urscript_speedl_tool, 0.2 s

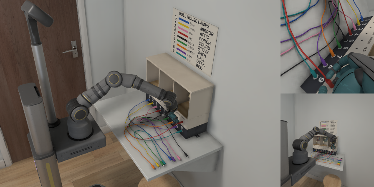R 218 1053 1331, 53 82 -21, -28 40 87, 8, tips 15 24 90, 15 55 92, 5 36 62. Base. Camera 1189, 0 54 84, 100 0 0

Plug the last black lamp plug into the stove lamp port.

speedl(in_tool([0.044, -0.067, 0.002, 0.22, 0.09, 0.69]), a=5)
rq_move(226)
set_thumb([0.000, 0.000, 0.000])
set_index([0.000, 0.000, 0.000])
set_middle([0.000, 0.000, 0.000])
set_base([0.000, 0.000, 0.00])
